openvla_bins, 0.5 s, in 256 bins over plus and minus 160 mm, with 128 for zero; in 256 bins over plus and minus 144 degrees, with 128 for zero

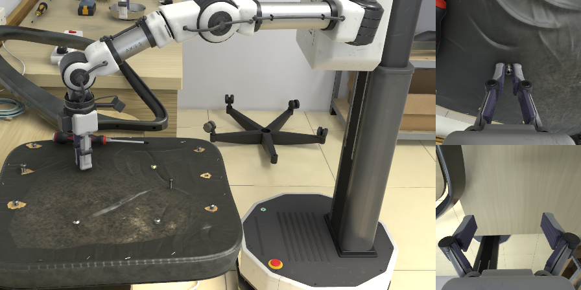R -302 -425 1818, -5 87 49, -6 -49 87, 96. L -307 35 1284, -6 87 48, 56 43 -71, 12. Camera 767, 5 -87 -49

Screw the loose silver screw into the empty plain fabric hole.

128 128 129 128 128 128 255 128 128 129 131 79 101 71
